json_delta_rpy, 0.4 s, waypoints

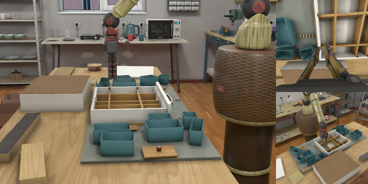R 623 -357 148, -1 0 -100, 33 94 0, 18. Base. Camera 1141 1200 509, -38 -89 -27, -92 39 0

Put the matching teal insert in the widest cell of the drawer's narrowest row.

{"arm": {"position": {"x": -4.3, "y": -163.5, "z": -30.6}, "rotation": {"roll": -0.1, "pitch": 0.0, "yaw": -1.0}}, "base": {"forward": 0.1, "left": 0.1, "turn_left": 0.0}}
